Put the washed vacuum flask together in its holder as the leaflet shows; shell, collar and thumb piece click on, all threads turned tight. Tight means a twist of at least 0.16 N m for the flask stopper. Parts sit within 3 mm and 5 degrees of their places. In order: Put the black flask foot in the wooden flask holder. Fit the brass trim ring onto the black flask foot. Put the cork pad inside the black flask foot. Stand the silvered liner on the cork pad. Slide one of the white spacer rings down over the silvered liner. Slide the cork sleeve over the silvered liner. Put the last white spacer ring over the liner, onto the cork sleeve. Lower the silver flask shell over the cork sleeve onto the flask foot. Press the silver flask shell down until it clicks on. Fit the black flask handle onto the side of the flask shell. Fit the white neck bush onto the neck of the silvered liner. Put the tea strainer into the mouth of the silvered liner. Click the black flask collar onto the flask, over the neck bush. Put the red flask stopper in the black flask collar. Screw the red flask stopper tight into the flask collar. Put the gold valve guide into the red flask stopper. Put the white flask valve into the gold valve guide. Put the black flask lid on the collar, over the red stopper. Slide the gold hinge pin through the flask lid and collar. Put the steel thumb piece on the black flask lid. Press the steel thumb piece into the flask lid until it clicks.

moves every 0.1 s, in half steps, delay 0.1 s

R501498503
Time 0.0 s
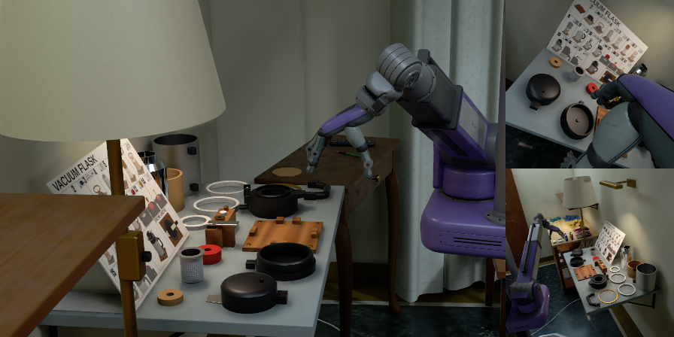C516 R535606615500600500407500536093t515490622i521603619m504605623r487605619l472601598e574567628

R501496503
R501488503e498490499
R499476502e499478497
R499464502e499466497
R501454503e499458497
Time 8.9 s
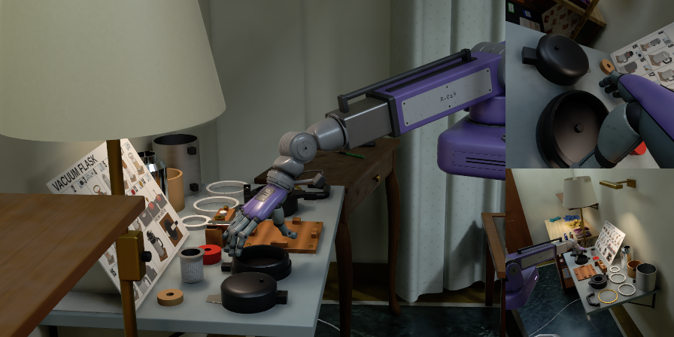C516 R498656643500600500420500440093t515468608i521625604m504627608r487627605l470620582e540601673

hold
hold
R502508501
R502516501500498500500
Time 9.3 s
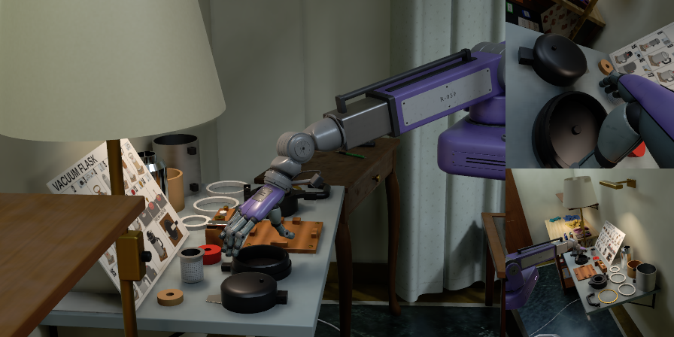C516 R497657643500600500420500440093t515468608i521625604m504627608r487627605l470620582e540601673

R500520500
R499518502
R502518501
R502514501
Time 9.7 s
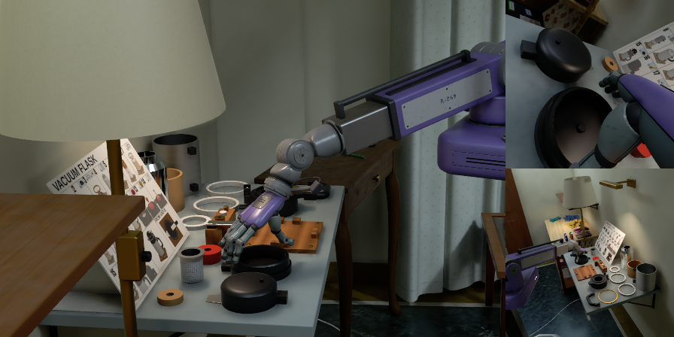C516 R497661643500600500420500439093t515468608i521625604m504627608r487627605l470620582e539605673

R502508501
hold
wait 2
Rt500504502i500499502m500495503r500496503l501497504
Rt500504505i500497503m500494505r500495504l501496505
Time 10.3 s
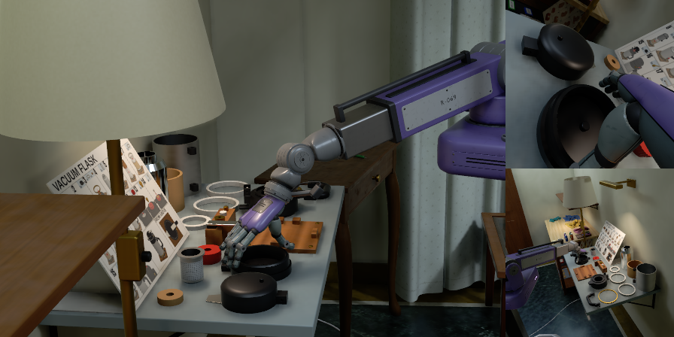C516 R497663642500600500420500439093t515468608i521625604m504627608r487627605l470620582e539606673

Rt500504505i500497503m500494504r500495504l501496505
Rt500504505i500495504m500495504r500496504l501495505
Rt500506503i500496504m500495504r500496503l501495505
Ri500496503m500495503r500495504l501495504
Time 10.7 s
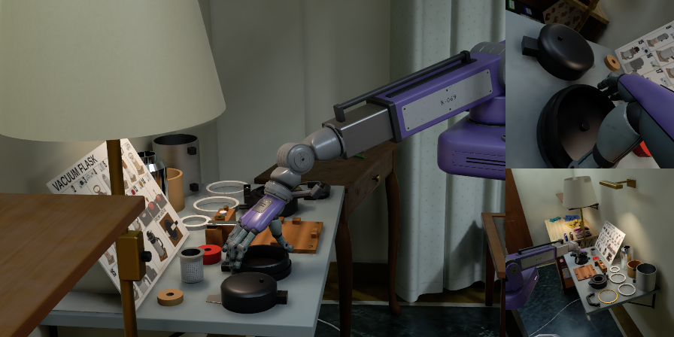C516 R497663642500600500420500439093t515473614i521620608m504620614r487621610l471614588e539606673

Rt500500501i500495504m500495504r500494504l500496504
Rt500497498i500494504m500500499r500495504l500495504
Rt500500499i500498500m500499500r500496503l500498502
Rt500507503i500497501m500498500
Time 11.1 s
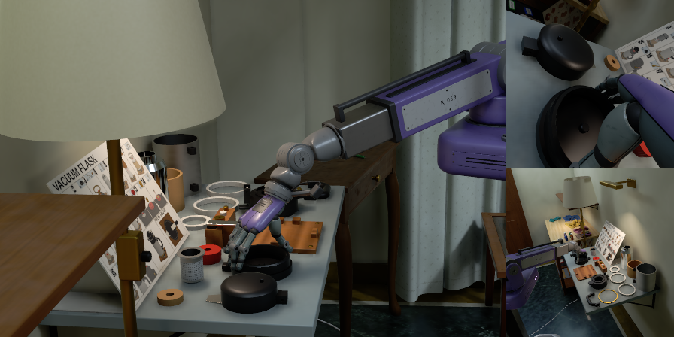C516 R497663642500600500420500439093t515472613i521615612m504617615r487614615l471608594e539606673

Rt501514507i500495502m500495502
Rt500507503i500497501m500498501
Rt499503501i500495502m500497501r500498501l500499501
Rt499505501i500493503m500495502r500497502l500497502
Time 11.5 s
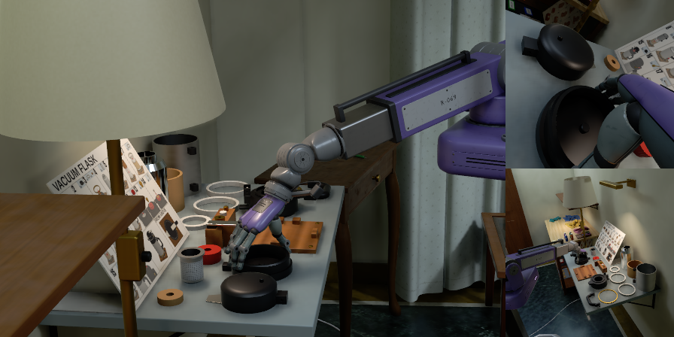C516 R497663642500600500420500439093t516479617i521615612m504615616r487613615l471608594e539606673

Rt499507503i500492504m500494503r500496502
Rt500509503i499492504l500497502
Rt500511503i499491504m500494502r500495502
R502496501500502500500t500513503i499490504m500493502r500495502l500498501
R501482503500508500500t499514504i500488505m500492503l500498501
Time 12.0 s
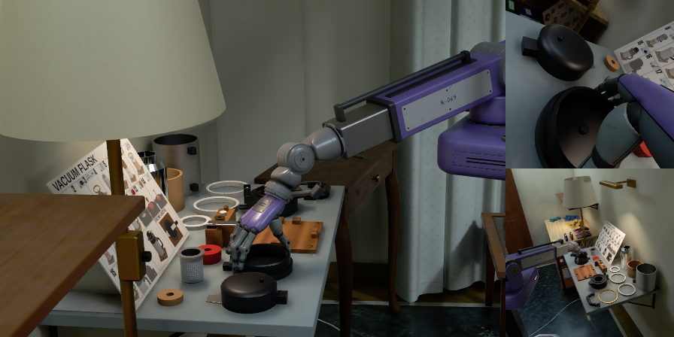C516 R497662642500600500420500439093t516480617i521613613m504613618r487611617l471605596e539606673

R501464503500516500500r501495502
R501452503500526500500
R502450504500534500500
R504454509500538500500t496513504m501493502
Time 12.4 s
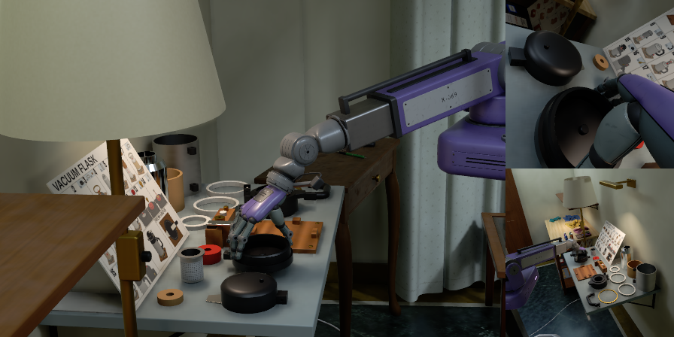C516 R497655643500600500413500451093t516480617i522612614m504612619r487610617l471603597e541602672

R506464520500538500500
R511476531500538500500
R512486541500538500500
R515492547500538500500
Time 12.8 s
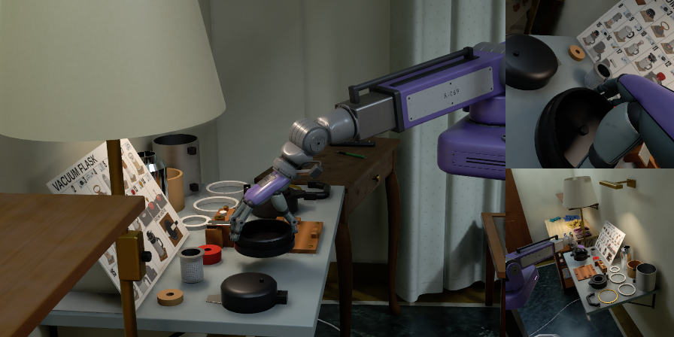C516 R499649647500600499403500477093t515480618i522612614m504612619r488610617l471603597e546595670

R514494552502538501500
R516496553503538499500t498513503i499489503r501494502
R516496553501540498500
R516496553500540500500
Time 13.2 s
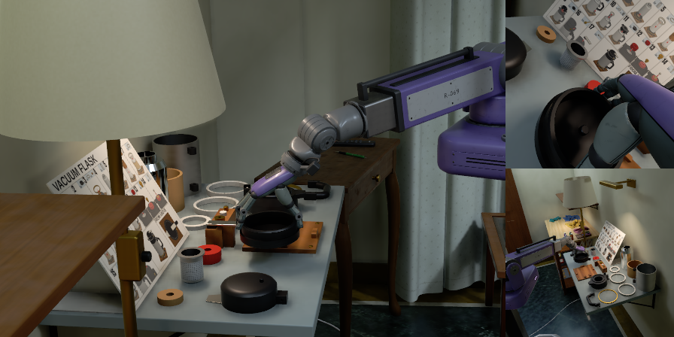C516 R501648657500600499400500504093t515480618i522612614m504612619r488610617l471603597e551594672

R516496553502540501500
R516496553503540499500
R514496552501538498500
R515496555501538498500
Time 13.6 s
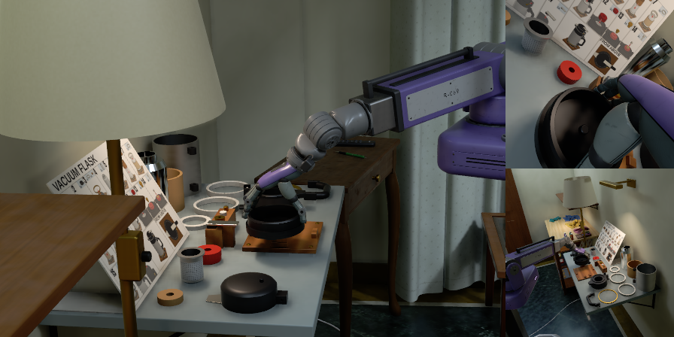C516 R505648669500600499406500535093t515480618i522612614m504612619r488609617l471603597e554594675

R516496553501538498500
R516496553501540498500
R516496553501540498500
R515498550502538501500
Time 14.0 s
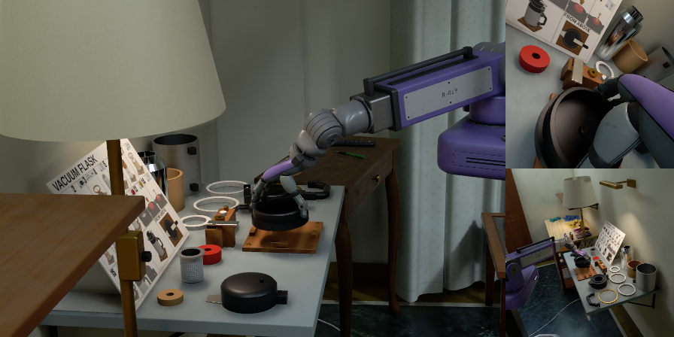C516 R507647678500600499418500557093t515480618i522612614m504612619r488610617l471603597e555593677

R513502546502538501500
R510516533501538498500
R506530520501534498500
R502538508501524498500
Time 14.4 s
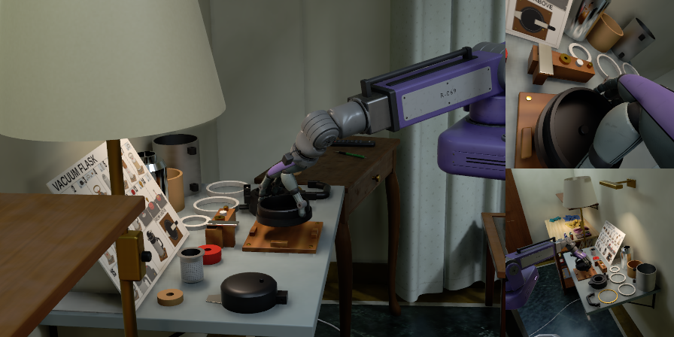C516 R510649686499600499436500577093t515480618i522612614m504612619r488610617l471603597e554594679

R501534503501512498500
R502522501t498512503i498489504r501493502
hold
hold
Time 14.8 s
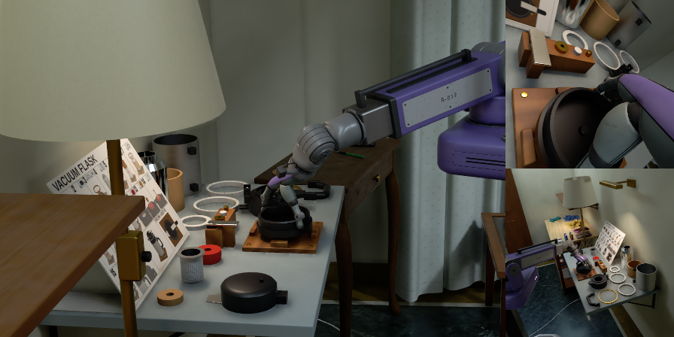C516 R510655687500600500443500582093t516480618i522612614m504612619r488609617l471603597e551600677

Rr501495502
hold
R501498503500502504500
R500496507498504511500r501493502
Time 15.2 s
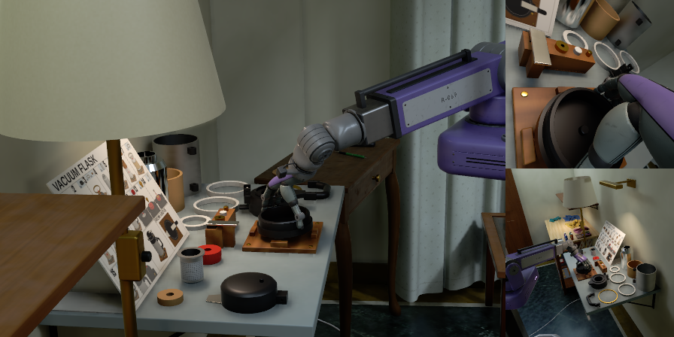C516 R510655687500600500443500582093t516480618i521612614m504612619r488609617l471603597e551600677

R499496509500504512500
hold
Rt497512503r501495502
hold
